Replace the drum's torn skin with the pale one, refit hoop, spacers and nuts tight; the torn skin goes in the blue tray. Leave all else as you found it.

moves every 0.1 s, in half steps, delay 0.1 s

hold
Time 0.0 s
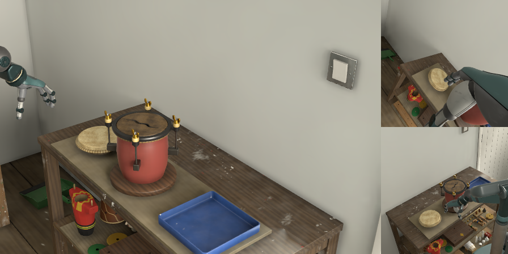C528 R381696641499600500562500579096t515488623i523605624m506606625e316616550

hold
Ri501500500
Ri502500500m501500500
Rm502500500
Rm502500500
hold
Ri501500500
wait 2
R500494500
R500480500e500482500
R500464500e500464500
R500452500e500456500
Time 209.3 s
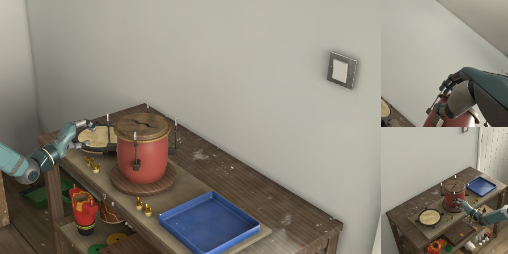C528 R425714632564539567527408528030t515524624i524570626m507569625e342659541

R566466422505522493500
R563472452504518495500
R558476486503510496500
R538486499
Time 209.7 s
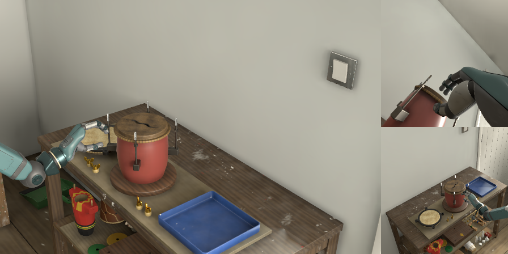C528 R439706618574533558527406520031t515524624i524570626m507569625e341659538

hold
hold
hold
hold
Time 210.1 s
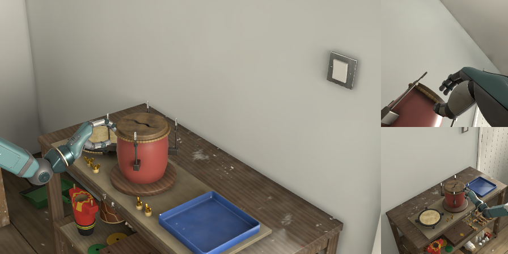C528 R443705618576533556526405519031t515524624i524570626m507569625e343659539

R502500499500500500500
hold
R502500499
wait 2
R511500508
R521500514
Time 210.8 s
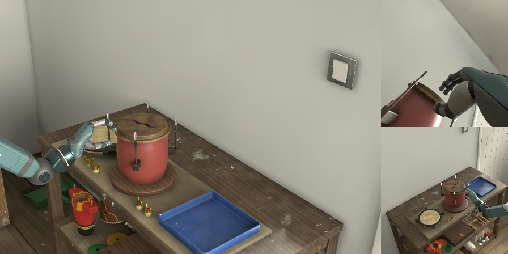C528 R444705618576532556526405519031t515524624i524570626m507569625e343659539

R525500519
R522498518
R518496513
R513490509
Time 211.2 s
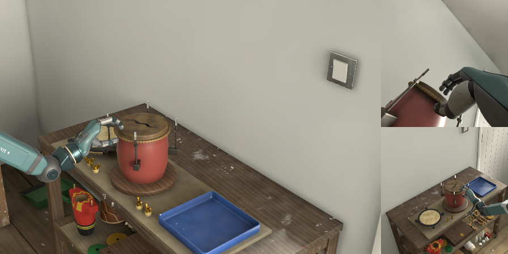C528 R449704622576533556526405519031t515524624i524570626m507569625e347660542

R507486505
R504484503
R503480501
R502480499
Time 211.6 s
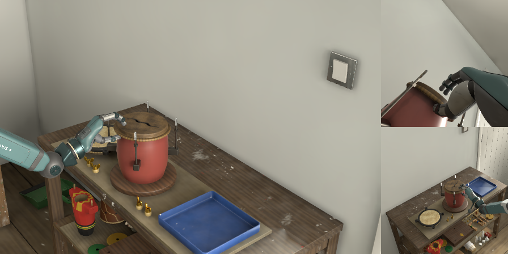C528 R450701623576533556526405519032t515523624i524570626m507569625e348660542

R500478500
R501480502
R501488502
hold
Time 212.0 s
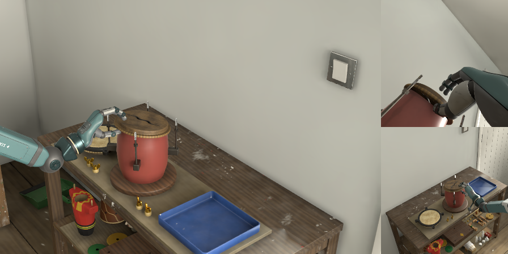C528 R450697623576533556526405519032t515523624i524570626m507569625e346659541

hold
hold
R502494499496500502500t500496500i500504500m500505500
R503488501496500505500
R503484501496500506500t500496500i500504500
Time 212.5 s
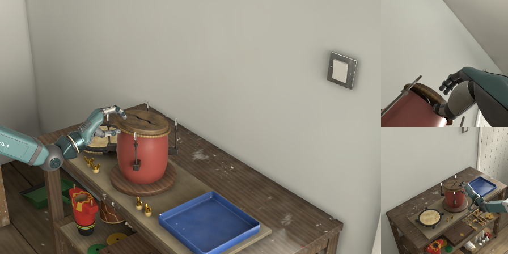C528 R451696623576534556527406520035t515522624i524572626m507572625e345659540

R504486503496500506500
R510488506496500505500
R515492512497500504500
R519496515
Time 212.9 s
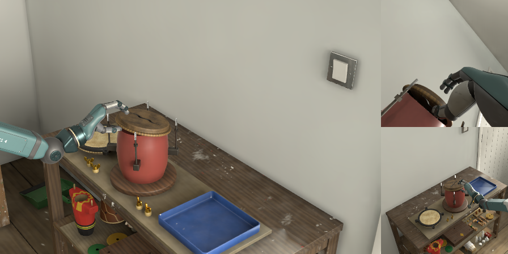C528 R452694624574539555531408523041t515519624i524575626m507574625e343659539

R522500516
R522500516
R521500514
R521500514
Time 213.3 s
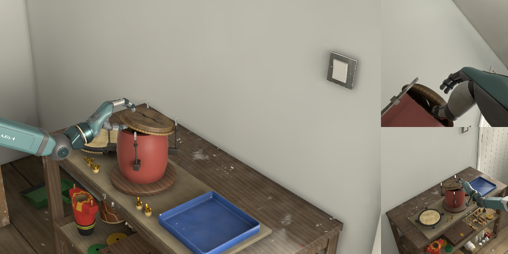C528 R457694627574539555532408523041t515519624i524575626m507574625e347660542

R521500514
R518498513504500494500
R512492510508500489500
R505488504512500485500
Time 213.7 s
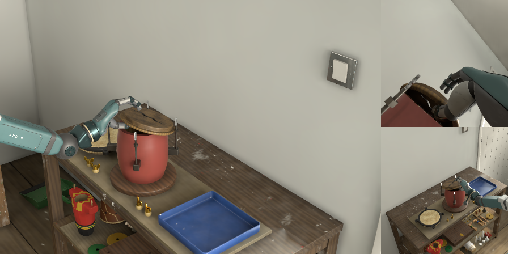C528 R461693630575536555529407522041t515519624i524575626m507574625e351661545

R499484498516500478500
R496482497519500475500
R497484499518500478500
R497490499511500486500
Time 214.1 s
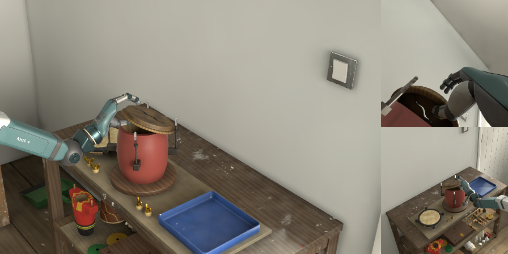C528 R461689630579517558514402510041t515519624i524575626m507574625e356662548

hold
hold
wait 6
Rt500505500i500494500m500495500
R500504500
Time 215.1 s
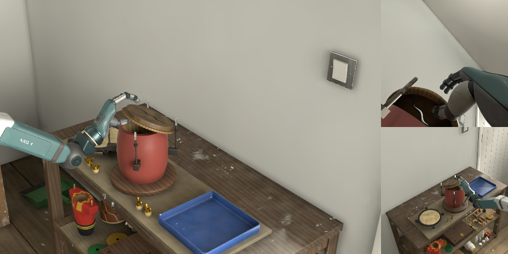C528 R461688630580512559510401507041t515519624i524575626m507574625e358663550

R499506498i500494500m500495500
R499506498499500503500t500504500i500494500m500495500
Rt500504500i500494500m500495500
R498504501i500494500m500495500
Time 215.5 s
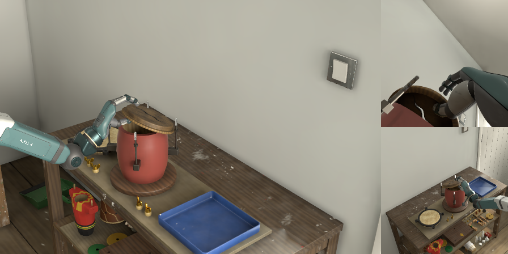C528 R461689630580513559511401508028t515524624i524567626m507568625e358663550

R498506501498500501500t500504500i500494500m500495500
R500506500t500504500i500494500m500495500
R499504498t500504500i500494500m500495500
R500506500t500504500i500493500m500495500
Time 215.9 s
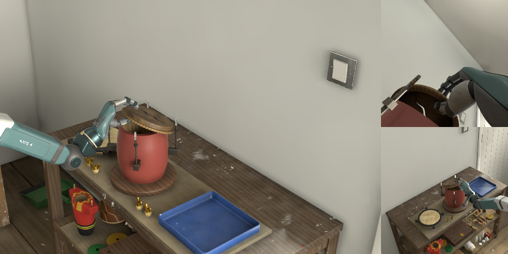C528 R460690630580514559511401508017t515528624i524559626m507562625e358663550

R500504500499500503500t500505500i500493500m500495500
R500504500t500505500i500493499m500495500
R499504498t500505500m500495500
Rt500499500i500498499m500494500
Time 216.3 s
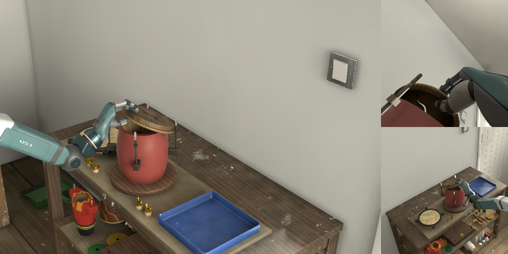C528 R460691630579515559512401509007t515532625i524553626m507556625e358663550

R500502500t500503499i499497499m500499499
R500502500498500501500t501508497i498494498m499498498
Rt501515495i498492497m499497497
R499498498
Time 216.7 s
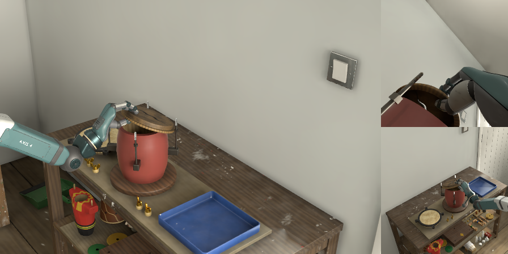C528 R460692630579516559513401509004t515534624i524553626m506553625e358663550

R493494495t501511497i497491497m500496498
R487488491t501509498m500495498
R485484488i497490496
R485484488
